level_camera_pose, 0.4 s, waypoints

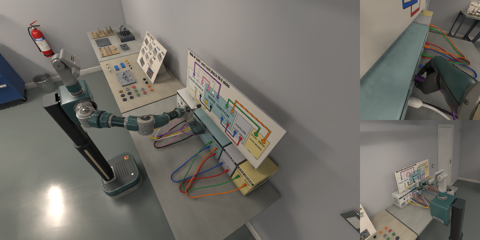R 171 1004 754, 42 89 19, 40 1 -92, 5, tips 13 32 124, 15 60 125, 7 46 62, -10 44 56, -22 42 51. Base. Camera 1979, 0 76 65, 100 -1 0
R543751439542589519540501408005t500500500i500500500m500500500r500500500l500500500 B500500500

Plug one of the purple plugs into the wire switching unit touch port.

R544751440543588519540501408000t507539480i509461477m500500499
